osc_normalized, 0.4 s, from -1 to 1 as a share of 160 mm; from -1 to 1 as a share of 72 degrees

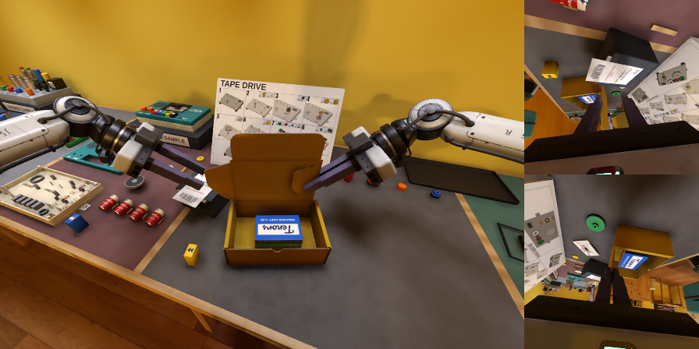R 474 -185 128, 12 76 -64, -99 14 -2, 6. L 552 76 128, -8 -76 -64, 99 -11 1, 45. Base. Camera 154 -15 459, 75 -13 -65, -17 -99 0

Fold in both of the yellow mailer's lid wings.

[0.000, 0.000, 0.000, 0.000, 0.000, 0.000, 1.00, -0.015, -0.206, 0.001, 0.000, 0.000, 0.000, 0.30, 0.000, 0.000, 0.000]
